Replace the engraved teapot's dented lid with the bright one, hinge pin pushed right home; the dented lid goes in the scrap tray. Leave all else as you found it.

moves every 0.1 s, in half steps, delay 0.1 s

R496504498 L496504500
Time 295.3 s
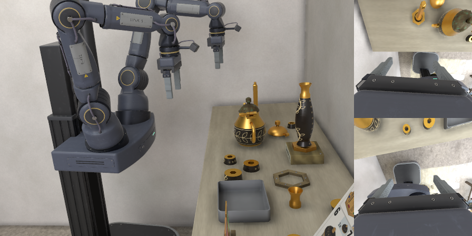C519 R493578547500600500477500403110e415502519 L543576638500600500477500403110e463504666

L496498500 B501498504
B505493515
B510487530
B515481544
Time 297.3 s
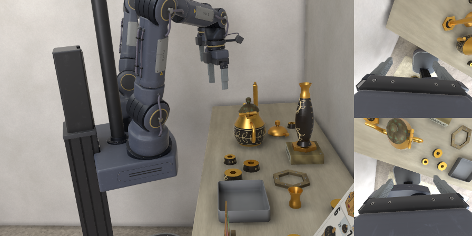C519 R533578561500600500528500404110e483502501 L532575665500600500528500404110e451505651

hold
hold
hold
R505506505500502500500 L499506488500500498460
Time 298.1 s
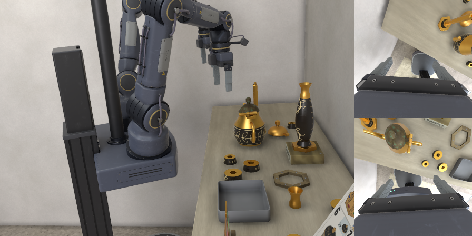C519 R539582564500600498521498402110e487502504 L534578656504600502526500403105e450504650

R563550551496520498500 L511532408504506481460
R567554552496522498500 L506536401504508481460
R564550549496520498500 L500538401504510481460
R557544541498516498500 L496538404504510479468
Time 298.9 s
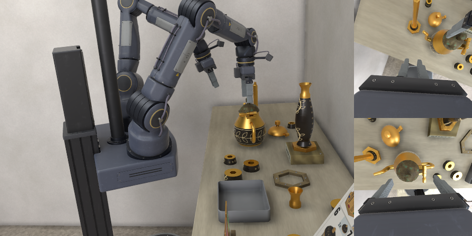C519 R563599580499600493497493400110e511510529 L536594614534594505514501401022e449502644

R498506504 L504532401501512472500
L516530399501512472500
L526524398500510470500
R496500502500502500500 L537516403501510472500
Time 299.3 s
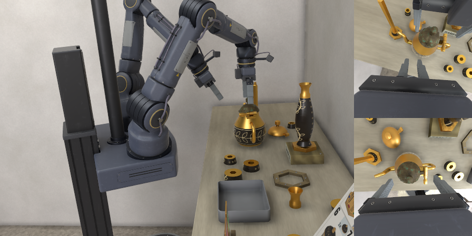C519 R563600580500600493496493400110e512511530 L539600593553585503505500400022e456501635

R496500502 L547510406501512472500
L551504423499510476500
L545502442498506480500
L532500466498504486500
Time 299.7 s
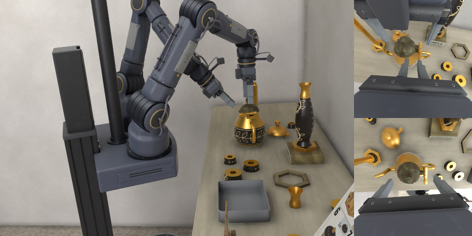C519 R563600580499600493495493400110e512511530 L549602573567574498497500400022e466502617

L518502484499502490500
L507502495
L502502498
L498502500500500498500
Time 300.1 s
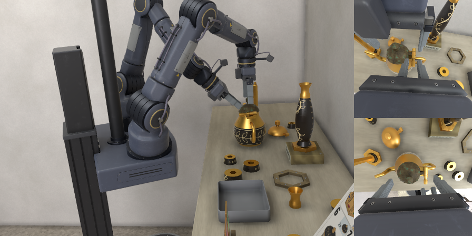C519 R563600580499600493495493400110e512511530 L554602569571570497496500400022e469504611

L496502502
hold
hold
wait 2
R492502503
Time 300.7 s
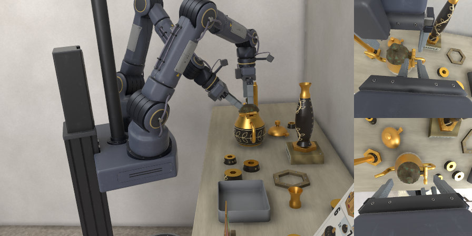C519 R563600580499600493495493400110e512511530 L554602569572570497496500400022e469504611

hold
hold
R496500502
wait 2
R496508502 L498512500
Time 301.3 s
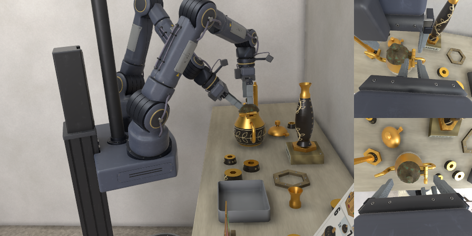C519 R563600580499600493495493400110e512511530 L554602569572570497496500400022e469504611

R498516502 L500524500
R500528500 L500536500
R502538500500498500500 L498544502
R502540500 L498540502
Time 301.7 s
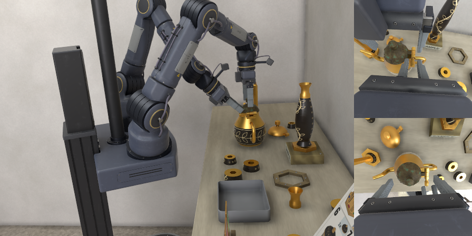C519 R563604580499600493495493400110e513512530 L555607569572569497496500400022e472505609

R500536500 L496530502
R496528502 L494518503
R494520503 L494510503
R496512500
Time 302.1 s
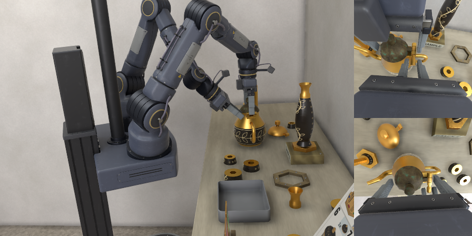C519 R564611580499600494496494400110e516514532 L555612569572569497496500400022e476508606

hold
hold
R496500502498500498477 L496502502500500500478
hold
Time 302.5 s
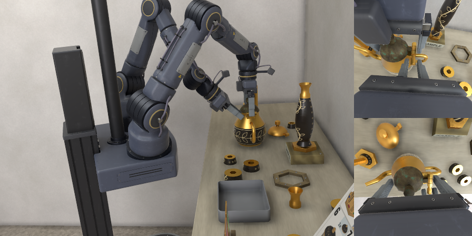C519 R564612580499600493496493400110e516514532 L555612569572569497496500400022e476508606

R496500502500500500500
R496500502
hold
hold
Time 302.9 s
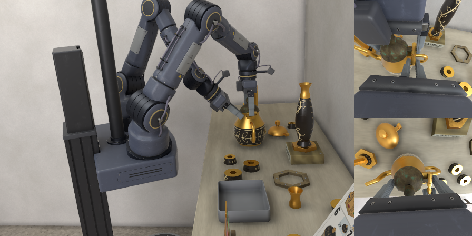C519 R564612580500600493496493400103e516514533 L555612569572570497496500400013e476508606

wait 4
L492504503
L493504505
hold
hold
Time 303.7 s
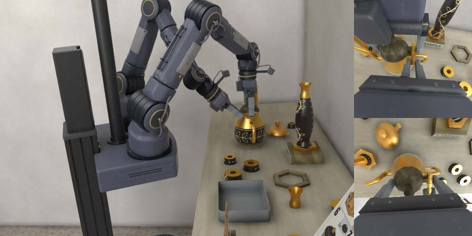C519 R564612580499600493496493400103e516514533 L555612569572569497495500400012e476508606

L489504505500500502500
R497502504 L485504506500502504500
L481504506501504506500
L477504507501504506500
L471504508501504506500
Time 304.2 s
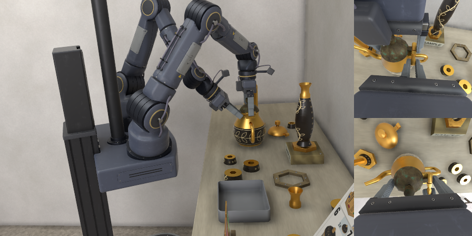C519 R563612580499600492495492400103e516514533 L554612569571571495493500400012e476507607

L469504508
L475506507
L482506504
hold
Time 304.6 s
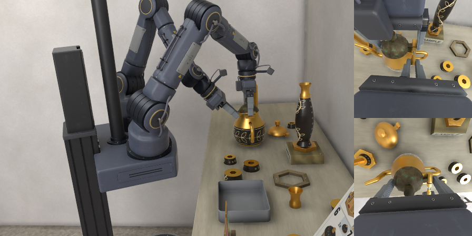C519 R563612580499600492495492400103e516514533 L551612570569572494491500400012e474506609

hold
L478506505
L470506506
L463504507
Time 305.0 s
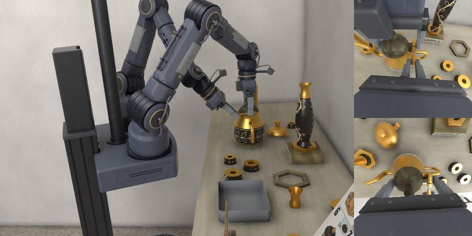C519 R563612580499600492494492400103e516514533 L550612570569572494491500400012e474506609

L459504507
R501492506 L461506507
R503482506 L466506506
R498472502 L482502502
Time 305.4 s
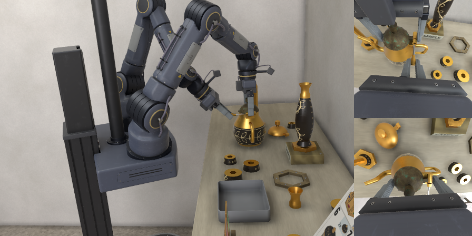C519 R564612580499600493495493400103e516514533 L544612570569573494492500400012e471505610

R496464498500498500500 L490502501
R491458479500492500500
R487454455500488500500
R479464426500486500500
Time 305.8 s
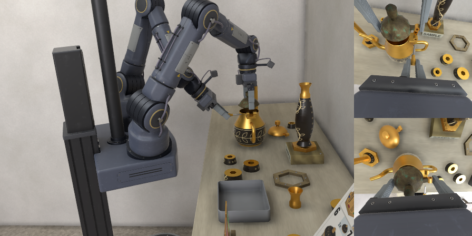C519 R564605578500600493499493400103e513512529 L542612571568573494492500400012e471504610

R475478406500484500500
R473494396500484500500
R471506395498486500500
R471516397498486500500
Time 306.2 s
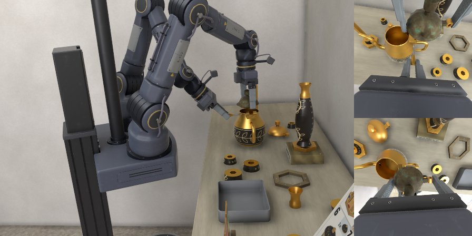C519 R559599559501600494510494401103e503506514 L542612570569573494492500400012e471504610

R472522399500486500500
R469526397500486500500
R467528397500486500500
R468532399498486500500 L496502502
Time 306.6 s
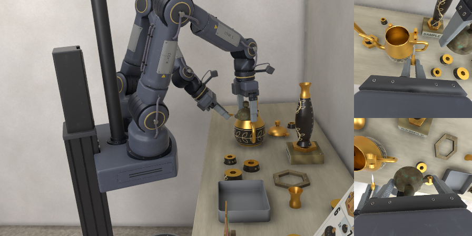C519 R554604536502600494521494402103e493504503 L542612571568573494492500400012e471504610

R468534401498486500500
R470534401500486500500
R470534401500488500500
R468536399498488500500
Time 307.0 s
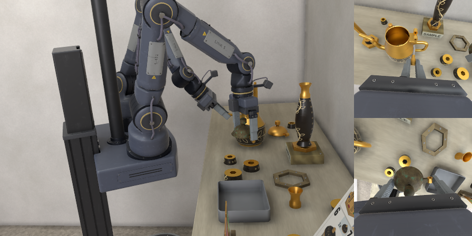C519 R548611514502600494531494405103e484503497 L542612571568573494492500400012e471504610

R468538399498488498500
R470538401500488500500
R472538403500488500500
R472544403498488500500
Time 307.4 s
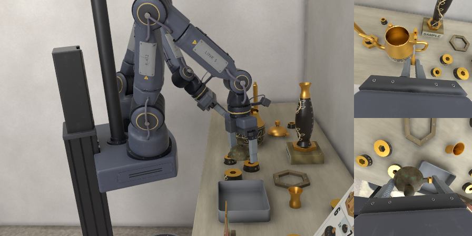C519 R542619493503600495539494408103e481504495 L542612571569573494492500400012e471504610

R473548411498488498500
R477554428498488500500
R484556452498490500500
R491558477500492500500
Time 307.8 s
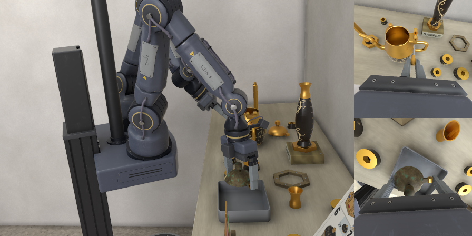C519 R537628475503600494546493411103e487506492 L542612571569573494492500400012e471504610

R495554495
R496544502
R496530502498500500510
R496516502
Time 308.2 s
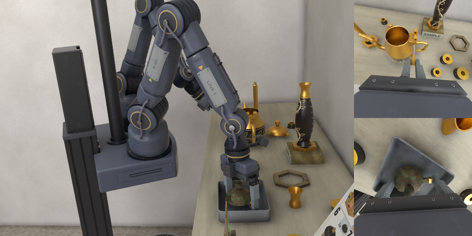C519 R536642470503600495550494413103e498511489 L542612571568573494492500400012e471504610

hold
hold
hold
hold
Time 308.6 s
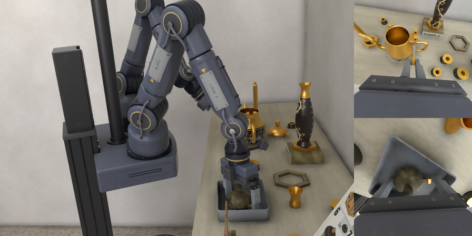C519 R536643470503600494550493414110e500512488 L542612571569573494492500400012e471504610

R496488500
R496474502
R498452502
R501436506500502498500
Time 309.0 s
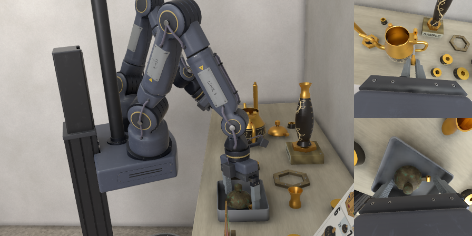C519 R536640470503600494550493414110e497511489 L542612571568573494492500400012e471504610

R515430520
R527432539500502500500
R539432560
R543436573
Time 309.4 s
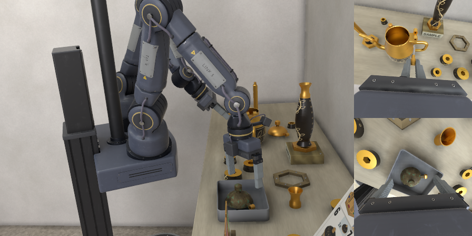C519 R541625476504600494548493413110e486505493 L542612571569573494492500400012e471504610

R544440581500502500500
R543446585
R539452590500502500500
R538456594
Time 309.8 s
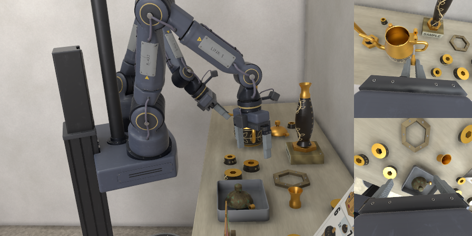C519 R551613493504600494548493412110e482504495 L542612571569573494492500400012e471504610

R536460598
R534466599500502500500
R534472599
R535476603
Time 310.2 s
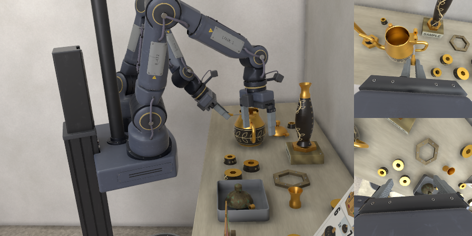C519 R559604514503600493547493412110e487504498 L542612571569573494492500400012e471504610

R533482605
R533486607502502500500
R533490607
R533496605
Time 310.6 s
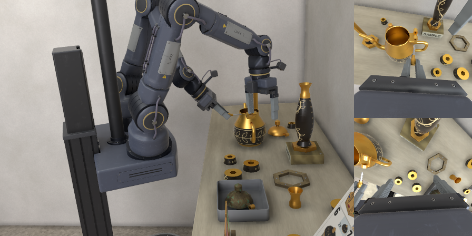C519 R567600536503600494546493411110e498506505 L542612571569573494492500400012e471504610

R535502607e588538558
R535508603500502498500
R537514604
R538520600
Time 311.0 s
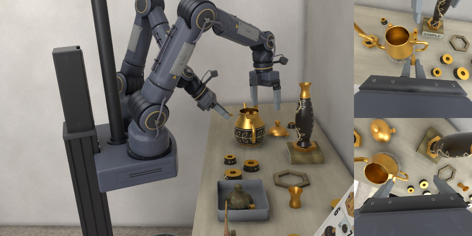C519 R574601555503600494545493411110e510510516 L542612571568573494492500400012e470504610

R542528596500502500500
R544534593
R545544589
R546554581
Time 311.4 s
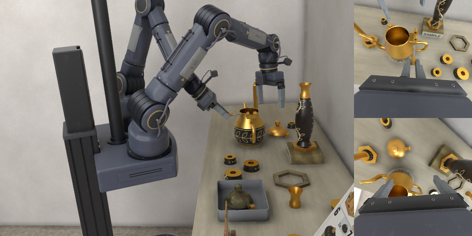C519 R585607579503600493544493410110e523519532 L542612571569573494492500400012e470504610

R545566569502502498500
R539574558
R529572539
R519566522
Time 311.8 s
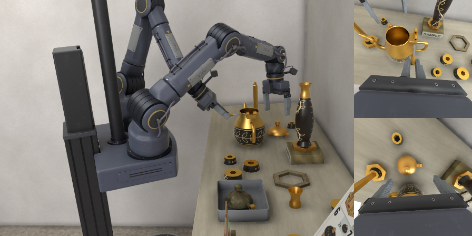C519 R595622593503600494543493410110e532535547 L542612571569573494492500400012e470504610

R509550507500502498500
R500534502
R498514500
R496508500
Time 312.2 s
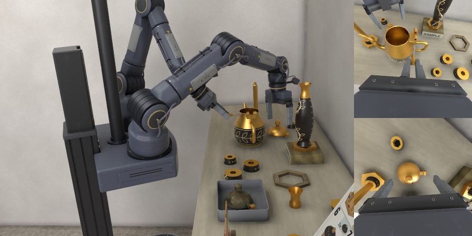C519 R598631595503600494542493410110e536543551 L542612571569573494492500400012e470504610

hold
hold
hold
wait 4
R494508499
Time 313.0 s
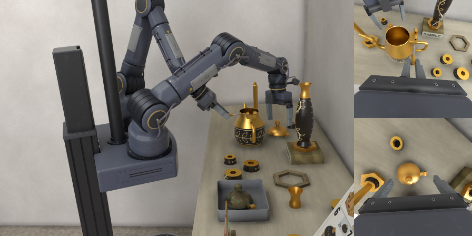C519 R598632595503600494542493410110e536543551 L542612571569573494492500400012e470504610

R494520499
R494534501
R494540501500498500500
R494540501
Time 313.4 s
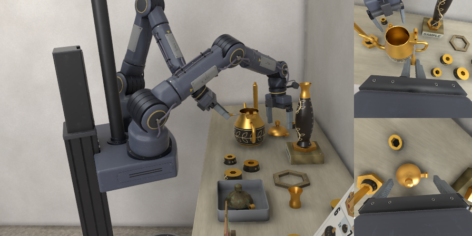C519 R598637595503600494542493410110e537545552 L542612571569573494492500400012e470504610

R496534500
R496528500
R494522499
hold
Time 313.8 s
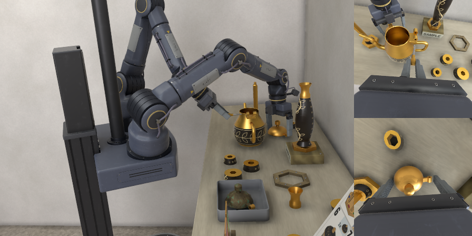C519 R598644595503600494543493410110e538549553 L542612571569573494492500400012e470504610

hold
hold
R496502500500500500477
hold
hold
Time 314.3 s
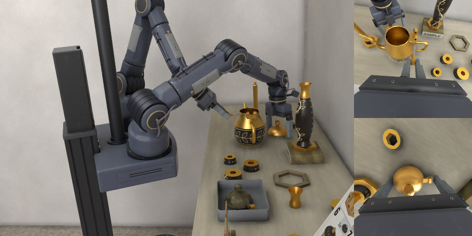C519 R597644595503600494543494410110e539549553 L542612571569573494492500400012e470504610

hold
hold
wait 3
R494486501
R494468501500502500500
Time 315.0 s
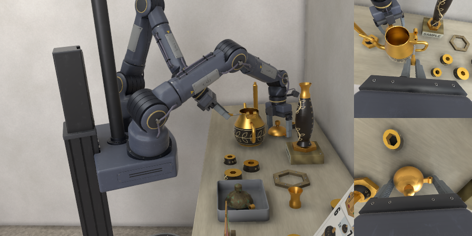C519 R597644595503600494543494410103e539549553 L542612571569573494492500400012e470504610

R492442499500504500500
R488418497500508500500
R479400492500512500500
R471396489500514500500
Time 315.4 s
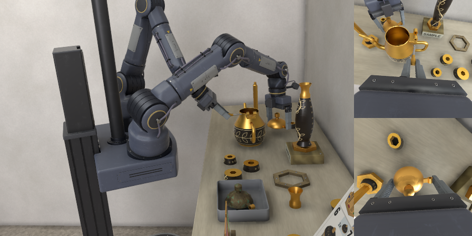C519 R597633594503600494540494409103e536543551 L542612571569573494492500400012e470504610

R460398487498518500500
R450402484498522500500
R433424478500528500500e476456465
R416446470500532500500e471454457
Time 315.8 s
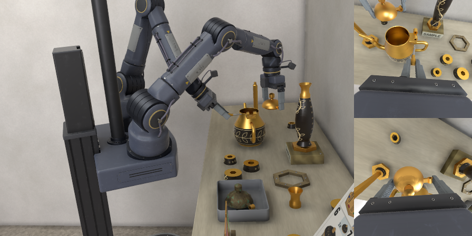C519 R589611591502600494528493404103e528528546 L542612571569573494492500400012e470504610

R407474463498532500500e469458457
R404490459498530500500
R425504465500524500500
R447510474500520502500
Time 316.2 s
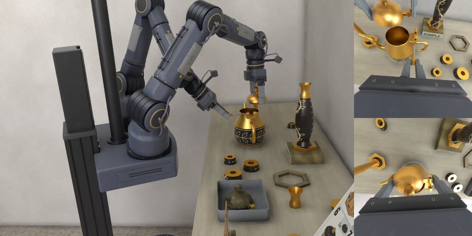C519 R571603583501600493505493400103e516514535 L542612571569573494492500400012e471504610

R470516487
R487516495500504500500
R496514500
hold
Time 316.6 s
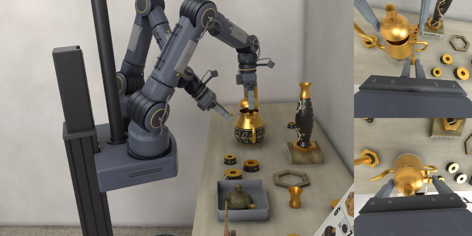C519 R564606580499600493496493400103e512511532 L542612571568573494492500400012e471504610

hold
R496502502
hold
hold
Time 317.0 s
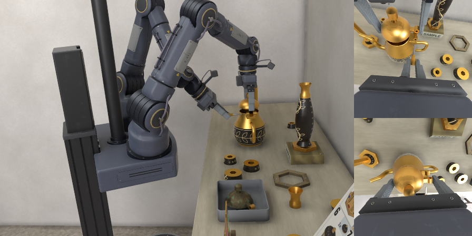C519 R564607579500600494495494400103e513512533 L542612571569573494492500400012e471504610

hold
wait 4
R497506504 L500502500500498500500
R497512504 L504502498
R496516502 L508502497500496500500
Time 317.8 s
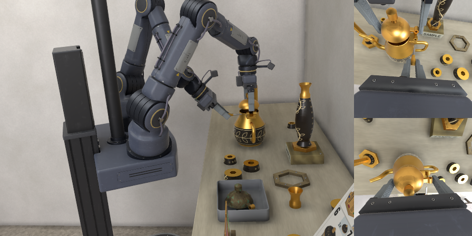C519 R564608580500600494496494400103e513512533 L543612570568573495492500400012e471504610

R496516502 L508502497
R496518502 L506502497500496500500
R496516502 L502504500
R497512504 L500504500
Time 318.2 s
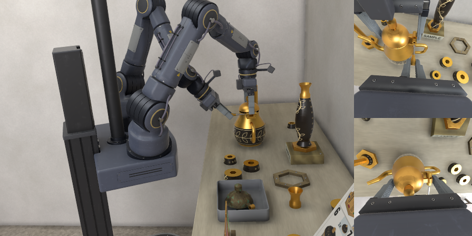C519 R564611580500600493495493400103e514513534 L545612569568573496495500400012e472505608

L498502502
hold
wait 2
L498502502
L500502502498498500500
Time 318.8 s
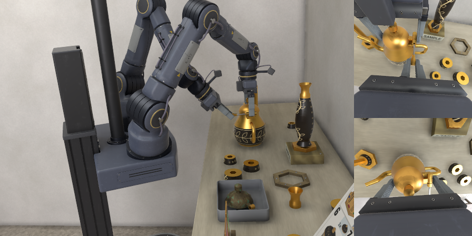C519 R564612580500600493496493400103e514513534 L546612569568573497495500400012e472505608

L502502504
R495502505 L506502503
R493502505 L510502501500498500500
L512502501500496500500
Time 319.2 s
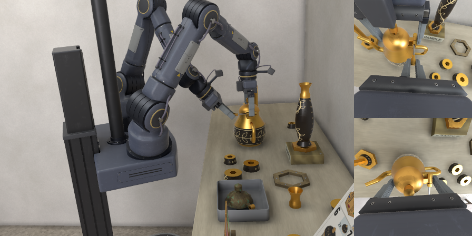C519 R564612580500600493496493400103e514513534 L547612569568573497496499400012e473505608

R491502505 L516502500502496500500
R491502505500500500500 L522502501
L525502503
L525502503
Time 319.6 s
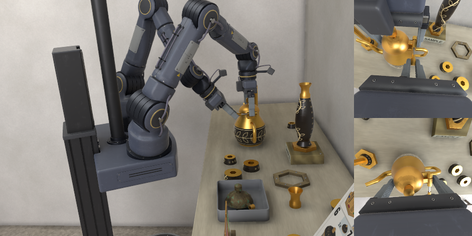C519 R564612579500600494497494400103e514513534 L550612569568574499498500400012e474506607

L523502503
L521502504500498498500
L517502504
R489502505 L513502505
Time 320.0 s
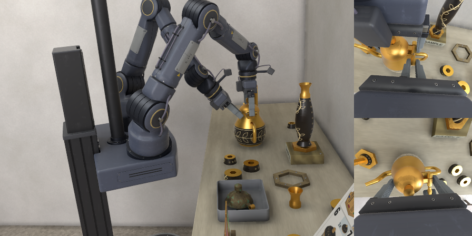C519 R564612579500600494497494400103e514513534 L555612568568574499498500400012e476507607

R487502506
hold
hold
R491502505500502502510 L500504504500500498510
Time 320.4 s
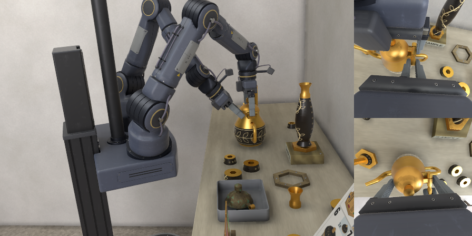C519 R564612579501600494498494400103e514513534 L555612568568574499499500400012e477508607

R494502503500502500500 L496504502500500500500
R496500502500502500500
L496502502
R496490502 L496494502
